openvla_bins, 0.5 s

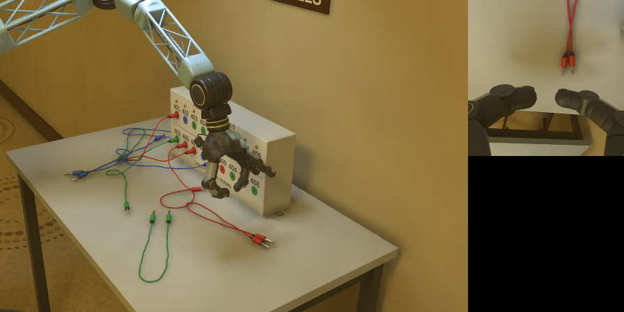R -5 97 1488, 19 94 28, 72 -32 61, 21, tips 0 -23 158, 30 124 157, 0 21 160, -30 125 157. Base. Camera 888, 3 -90 -43

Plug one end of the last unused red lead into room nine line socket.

164 170 162 128 131 130 34 128 128 128 128 128 128 128 128 128 128 128 128 128 128 128
